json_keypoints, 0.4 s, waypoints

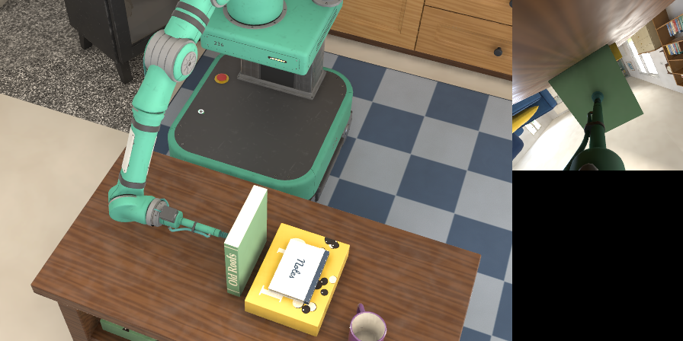R 652 204 102, 0 100 1, -93 0 36, 40. Camera 1569 623 1582, -59 -24 -77, -38 93 0
{"arm": {"points": [652.0, 83.7, 101.3, 679.9, 203.8, 91.7, 623.9, 203.6, 113.2]}}

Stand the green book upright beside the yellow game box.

{"arm": {"points": [650.8, 50.6, 106.4, 678.6, 170.7, 96.8, 622.6, 170.4, 118.3]}}
